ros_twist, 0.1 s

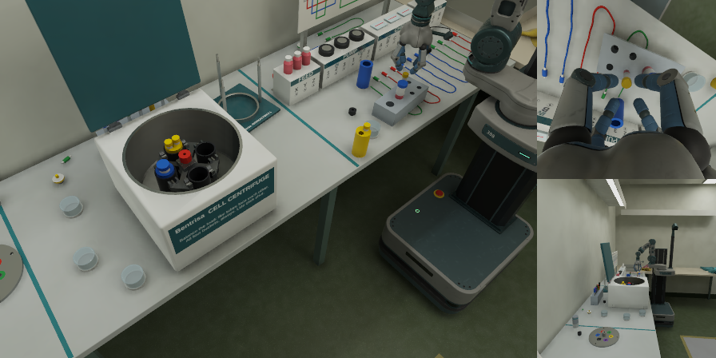R 118 -387 160, 0 0 -100, 95 -31 0, 43, tips 0 -31 157, 31 0 158, 0 31 157, -31 0 157. Base. Camera 1267 300 1053, -39 -51 -77, -78 62 -1

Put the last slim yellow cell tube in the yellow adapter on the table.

twist: {linear: {x: 0.001, y: -0.003, z: -0.017}, angular: {x: 0.00, y: 0.00, z: 0.00}}
gripper: {position: 0.043}
thumb: {thumb_x: 0.000, thumb_y: 0.000, thumb_z: 0.000}
index: {index_x: 0.000, index_y: 0.000, index_z: 0.000}
middle: {middle_x: 0.000, middle_y: 0.000, middle_z: 0.000}
ring: {ring_x: 0.000, ring_y: 0.000, ring_z: 0.000}
cmd_vel: {linear: {x: 0.000, y: 0.000}, angular: {z: 0.00}}
